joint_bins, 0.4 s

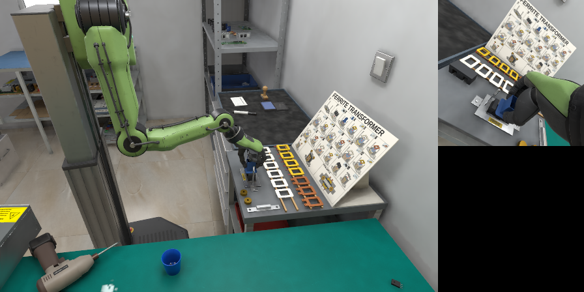R joints -2 10 102 -63 12, 480 -230 915, 1 -4 -100, 99 -16 2, 26, tips 15 26 124, 24 67 125, 7 68 125, -10 38 62. Torso joints 881. Base. Camera 159 -985 1519, 22 81 -54, 97 -26 -1

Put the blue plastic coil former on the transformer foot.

128 128 128 129 128 31 128 128 128 128 128 128 128 128 128 128 128 128 128 128 128 128
